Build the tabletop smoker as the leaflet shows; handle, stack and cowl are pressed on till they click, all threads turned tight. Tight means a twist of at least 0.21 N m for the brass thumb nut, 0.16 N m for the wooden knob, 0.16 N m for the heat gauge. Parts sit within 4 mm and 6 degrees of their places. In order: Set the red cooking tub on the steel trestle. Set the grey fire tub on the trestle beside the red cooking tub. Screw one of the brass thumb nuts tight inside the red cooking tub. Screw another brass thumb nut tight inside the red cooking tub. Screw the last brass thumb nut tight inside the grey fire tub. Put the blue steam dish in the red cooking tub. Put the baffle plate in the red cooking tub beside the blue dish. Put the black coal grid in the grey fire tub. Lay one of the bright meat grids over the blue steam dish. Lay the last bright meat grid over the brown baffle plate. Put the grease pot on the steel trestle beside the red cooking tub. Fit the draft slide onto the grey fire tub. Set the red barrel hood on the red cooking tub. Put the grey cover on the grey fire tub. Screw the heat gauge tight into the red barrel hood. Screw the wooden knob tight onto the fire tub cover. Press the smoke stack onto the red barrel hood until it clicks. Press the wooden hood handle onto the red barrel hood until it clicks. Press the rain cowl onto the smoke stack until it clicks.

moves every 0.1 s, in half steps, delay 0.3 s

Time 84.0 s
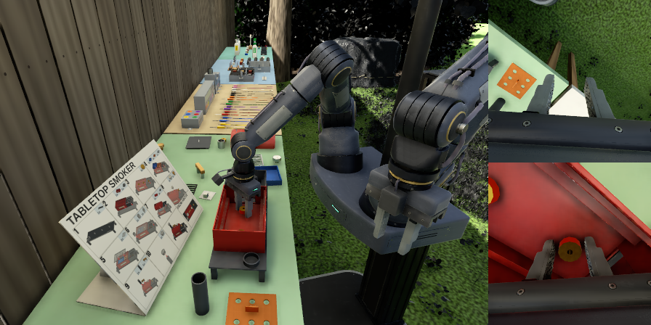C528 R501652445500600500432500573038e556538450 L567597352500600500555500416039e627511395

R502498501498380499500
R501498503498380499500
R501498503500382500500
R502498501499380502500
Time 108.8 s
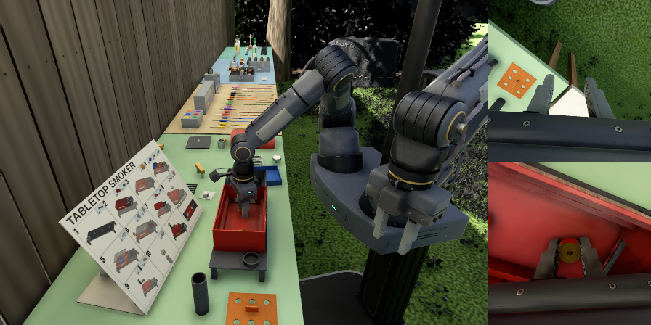C528 R500654445500600500464500593026e558541447 L567597352500600500555500416039e627511395

R502498501498496499500
R502488501500486500500
R501474503500470500510
R501452503500442500500
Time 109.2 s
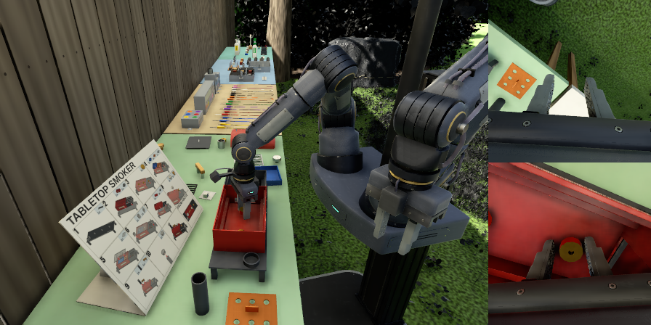C528 R501654445500600500463500593038e558541447 L567597352500600500555500416039e627511395

R500434504500420500500
R501424510500408500500
R500424523500404500500
R499436557500414500500
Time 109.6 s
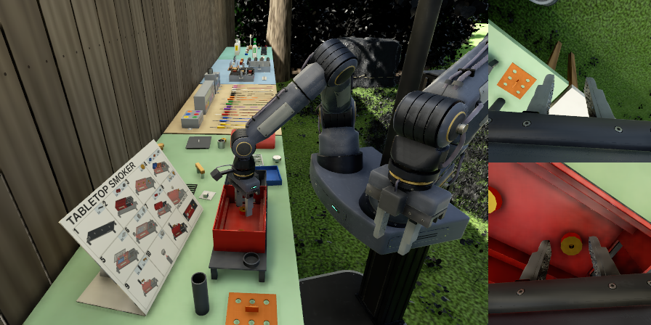C528 R501648445500600500442500581048e558536451 L567597352500600500555500416039e627511395

R496452593500432500500
R495468615500448500500
R494480629500460500500
R494486631500466500500e486474580
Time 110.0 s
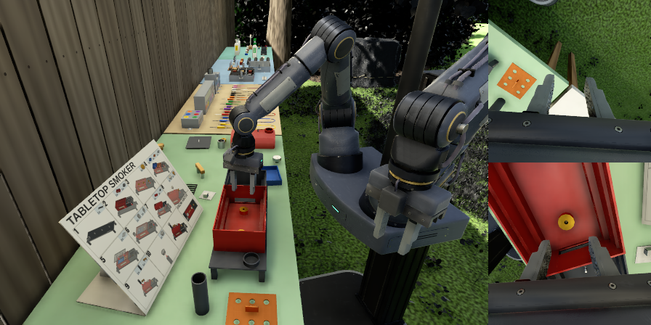C528 R501633451500600500404500526048e559524465 L567597352500600500555500416039e627511395

R492488635500468500500e487478581
R490490636502470501500
R488494635503472499500
R487498629501474498500
